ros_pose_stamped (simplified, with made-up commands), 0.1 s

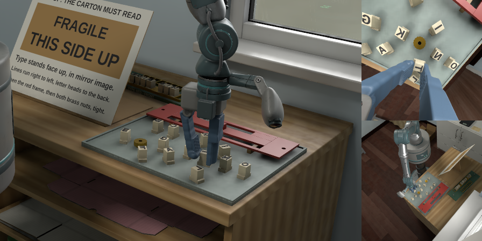R 480 -300 50, 1 -1 -100, 53 -85 1, 19. Base. Camera -241 -1151 576, 56 74 -37, 81 -58 6
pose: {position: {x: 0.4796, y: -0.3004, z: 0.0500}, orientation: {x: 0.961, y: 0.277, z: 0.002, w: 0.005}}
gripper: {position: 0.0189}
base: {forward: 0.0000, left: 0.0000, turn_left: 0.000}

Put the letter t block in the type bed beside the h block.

pose: {position: {x: 0.4852, y: -0.2919, z: 0.0721}, orientation: {x: 0.957, y: 0.291, z: 0.002, w: 0.004}}
gripper: {position: 0.0141}
